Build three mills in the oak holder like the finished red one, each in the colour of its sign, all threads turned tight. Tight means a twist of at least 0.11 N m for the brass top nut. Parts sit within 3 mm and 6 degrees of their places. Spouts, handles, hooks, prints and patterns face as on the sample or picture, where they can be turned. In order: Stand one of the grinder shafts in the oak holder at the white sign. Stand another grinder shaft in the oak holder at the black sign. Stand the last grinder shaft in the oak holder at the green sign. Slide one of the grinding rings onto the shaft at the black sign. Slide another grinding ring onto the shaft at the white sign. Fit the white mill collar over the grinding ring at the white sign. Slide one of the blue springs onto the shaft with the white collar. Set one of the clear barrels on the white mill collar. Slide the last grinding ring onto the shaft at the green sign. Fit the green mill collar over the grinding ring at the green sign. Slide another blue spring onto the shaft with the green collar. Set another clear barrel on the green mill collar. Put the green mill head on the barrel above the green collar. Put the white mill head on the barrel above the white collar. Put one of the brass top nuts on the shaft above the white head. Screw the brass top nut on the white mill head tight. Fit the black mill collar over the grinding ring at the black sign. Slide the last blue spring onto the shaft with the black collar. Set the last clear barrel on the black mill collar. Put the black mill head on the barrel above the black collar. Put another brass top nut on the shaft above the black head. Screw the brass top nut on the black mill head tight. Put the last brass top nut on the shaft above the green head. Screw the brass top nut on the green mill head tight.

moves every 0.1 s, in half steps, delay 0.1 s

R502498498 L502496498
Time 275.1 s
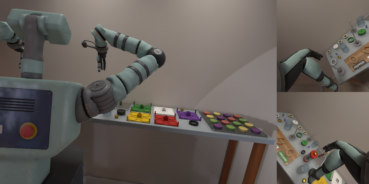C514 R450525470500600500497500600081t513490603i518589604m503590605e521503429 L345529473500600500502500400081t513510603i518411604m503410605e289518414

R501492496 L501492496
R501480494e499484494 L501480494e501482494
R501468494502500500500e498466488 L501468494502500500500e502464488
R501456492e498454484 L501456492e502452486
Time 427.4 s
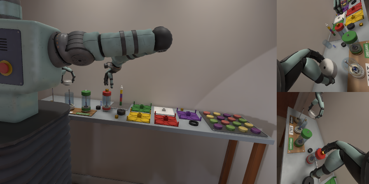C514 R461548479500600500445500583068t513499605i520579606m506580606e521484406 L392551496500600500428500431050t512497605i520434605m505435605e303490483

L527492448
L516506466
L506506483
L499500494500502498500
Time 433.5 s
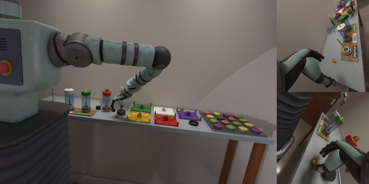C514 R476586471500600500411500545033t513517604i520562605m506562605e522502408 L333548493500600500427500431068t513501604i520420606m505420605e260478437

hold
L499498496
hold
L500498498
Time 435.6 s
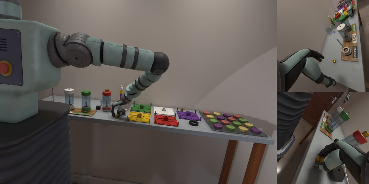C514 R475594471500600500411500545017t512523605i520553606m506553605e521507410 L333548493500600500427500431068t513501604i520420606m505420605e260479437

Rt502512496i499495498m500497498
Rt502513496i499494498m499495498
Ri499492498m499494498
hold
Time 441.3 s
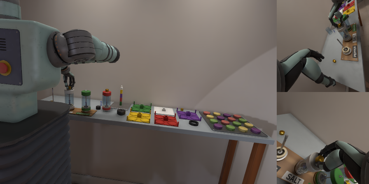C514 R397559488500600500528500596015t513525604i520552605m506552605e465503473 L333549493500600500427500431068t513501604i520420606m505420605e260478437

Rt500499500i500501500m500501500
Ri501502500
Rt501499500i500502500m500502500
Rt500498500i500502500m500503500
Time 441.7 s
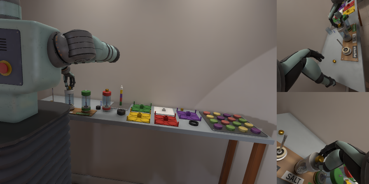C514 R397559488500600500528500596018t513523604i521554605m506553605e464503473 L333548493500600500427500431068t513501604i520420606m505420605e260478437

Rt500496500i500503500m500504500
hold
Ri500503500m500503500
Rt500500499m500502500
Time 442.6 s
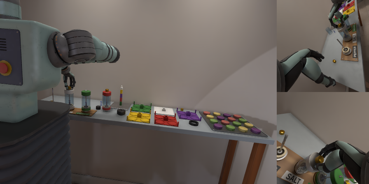C514 R397559488501600500519500598026t513520604i520559605m506559605e467506472 L333548493500600500427500431068t513501604i520420606m505420605e260478437

R504498497500416502500
R503498496500402502500
R504496497500398500500
R502496498500396500500
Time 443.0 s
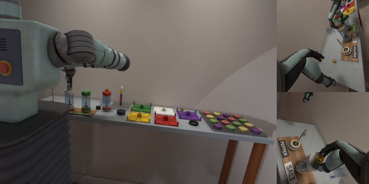C514 R398559488501600499460501592026t513520604i520559605m506559605e480513465 L333548493500600500427500431068t513501604i520420606m505420605e260478437

R500496498500396502500
R500496498498396502500
R500496500498396502500
R500496500499398504500
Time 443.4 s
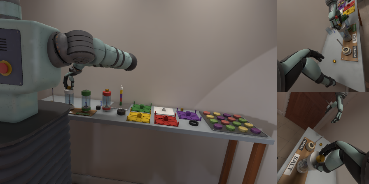C514 R398559488502600500407502536026t513520604i520559605m506559605e489511460 L333548493500600500427500431068t513501604i520420606m505420605e260478437

R500496500498398502500
R500496498500396502500
R499494496500396502500
R499494496500398500500
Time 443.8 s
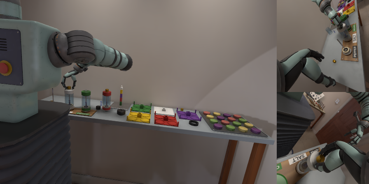C514 R398559488500600500408500461026t513520604i520559605m506559605e483512464 L333548493500600500427500431068t513501604i520420606m505420605e260478437

R500496498500408500500
R500496498500426500500
R501498496500458498500
hold
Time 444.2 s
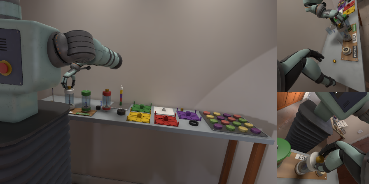C514 R397558488499600500448499415026t513520604i520559605m506559605e469512470 L333548493500600500427500431068t513501604i520420606m505420605e260478437

R504496497502498500500
hold
Rt500503500i500497500m500498501
Rt500505500i500494500m500496501
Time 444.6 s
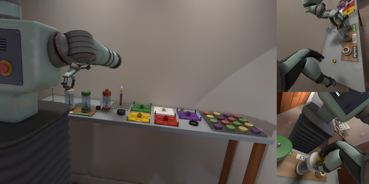C514 R397558488500600500450500413026t513520604i520559605m506559605e467511471 L333548493500600500427500431068t513501604i520420606m505420605e260478437

R499498496
Rt500504500i500494500m500494500
Rt500502500i500494500m500494500
Rt500499500i499496500m500496500
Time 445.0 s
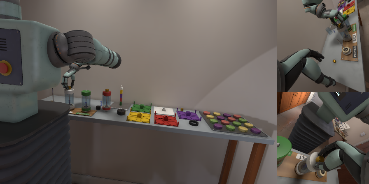C514 R397558488500600500450500413017t513524605i521553606m506554606e467511471 L333548493500600500427500431068t513501604i520420606m505420605e260478437

Rt500505499i499498499m499498499
Rt501511497i499497498m499497497
R502498498500506500500t501516496i499496498m499496497
R502498498500530500500t501514496
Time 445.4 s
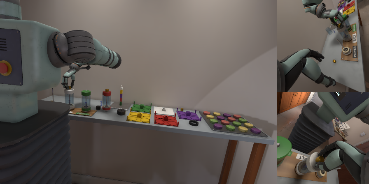C514 R397558488500600500450500414016t513524604i520552605m505553605e467511471 L333548493500600500427500431068t513501604i520420606m505420605e260478437

R502496498500560500500i499494498m500494498
R502498498500582500500m500493498
R504498497500596500500
R504498497502602502500
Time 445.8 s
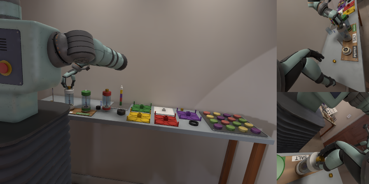C514 R397558488501600500410501456015t512525604i520552605m505553605e480512466 L333548493500600500427500431068t513501604i520420606m505420605e260478437

R502498498502602502500
R502498498500602502500
R500498498500602502500e524484487
R500498498500602502500
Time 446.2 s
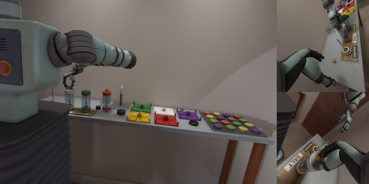C514 R397559488501600500405501531014t512525604i520552605m505553606e489508461 L333548493500600500427500431068t513501604i520420606m505420605e260478437

R502498498500602500500
R502498498500604500500
R500498498502604500500
R500498498502604500500
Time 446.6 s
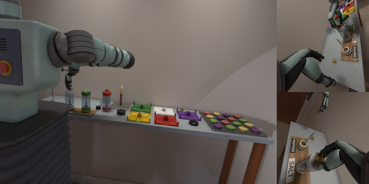C514 R397559488500600499455501589014t512525604i520552605m505553606e483509465 L333548493500600500427500431068t513501604i520420606m505420605e260478437

R502498498502600500500
R502498500502588498500
R502498500502574498500
R504496497502544498500
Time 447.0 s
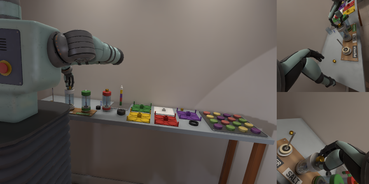C514 R397559488499600500513500599014t512525604i520552605m505553606e470506471 L333548493500600500427500431068t513501604i520420606m505420605e260478437

R504496497t502509498i499495499m500495498
R504498497500502498500t501503499i500498499m500498499
Rt500499500i500501500m500501500
Rt500499500
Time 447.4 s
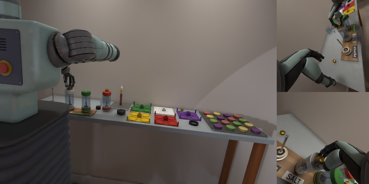C514 R397559488500600501526499597016t513524605i521552605m505553606e464501473 L333548493500600500427500431068t513501604i520420606m505420605e260478437

Rt500499500i500502500m500502500
Rt500498500i500503500m500503500
Rt500496500i500506500m500505500
Rt500496500
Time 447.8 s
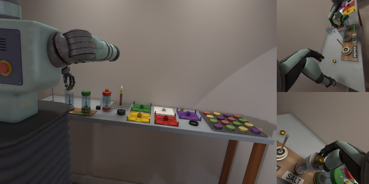C514 R397559488500600501526499597021t512522605i521555605m505556606e464501473 L333548493500600500427500431068t513501604i520420606m505420605e260478437

Rt500498500
Ri499501500
hold
hold
R502496498500494500500
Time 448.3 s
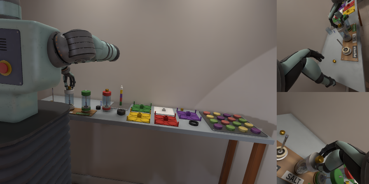C514 R397559488500600501526499597027t512520605i520559605m505560606e464501473 L333548493500600500427500431068t513501604i520420606m505420605e260478437

R502496498500470500500
R502498498500440500500
R501498496500416500500
R503498496500402500500
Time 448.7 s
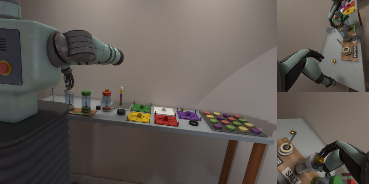C514 R397559488501600500495500600027t512520605i520559605m505560606e471506470 L333548493500600500427500431068t513501604i520420606m505420605e260478437

R504498497500396502500
R502496498500396502500
R500496498500396502500
R500496500498396502500
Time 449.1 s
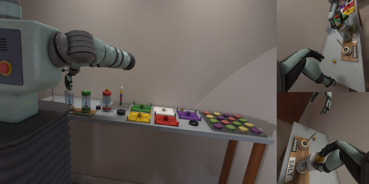C514 R397559488501600500426501567027t512520605i520559605m505560606e487511462 L333548493500600500427500431068t513501604i520420606m505420605e260478437

R500494502498396502500e502492500
R500494500500396502500
R500496498500396502500
R500496498500394500500
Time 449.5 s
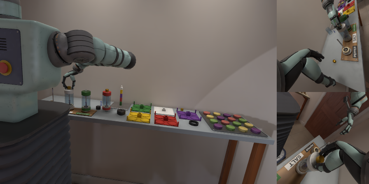C514 R397559488501600500401501486027t512520605i520559605m505560606e485510463 L333548493500600500427500431068t513501604i520420606m505420605e260478437

R500496498500394500500
R499496496498398500500
R499494496500410500500
R501496496500426500500
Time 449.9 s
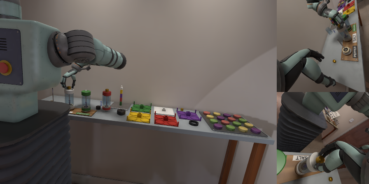C514 R397558488500600500432500427027t512520605i520559605m505560606e474511468 L333548493500600500427500431068t513501604i520420606m505420605e260478437

R502496498500456500500
hold
hold
hold
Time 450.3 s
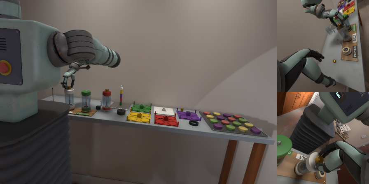C514 R397558488499600500454500411027t512520605i520559605m505560606e466510471 L333548493500600500427500431068t513501604i520420606m505420605e260478437

R502500498502500498500t500503500i500498500m500496500
R500502498t500506500i500495500m500494500
hold
Rt500505500i500495500m500494499
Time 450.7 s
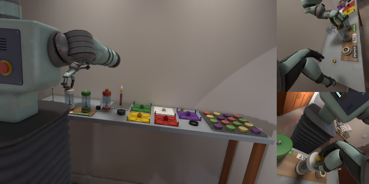C514 R397559488501600500454501411020t512523605i520556605m505556606e466510471 L333548493500600500427500431068t513501604i520420606m505420605e260478437

Rt500499500i500495500m500494499
Rt500501500i500499500m500499500
Rt501506498i500499499m500498499
R502498498500506500500t501513497i500498499m500497499
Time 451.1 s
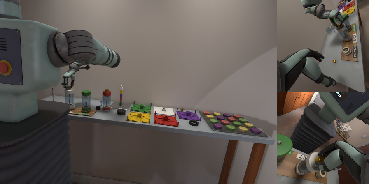C514 R397559488501600500454501411018t512522605i520553606m505553606e466510471 L333548493500600500427500431068t513501604i520420606m505420605e260478437

R500498498500532500500t501515495i499495498m500495497
R502498498502560500500t501513496m500494497
R504498497502584500500i499494498m500493497
R504496497500598502500t502511497
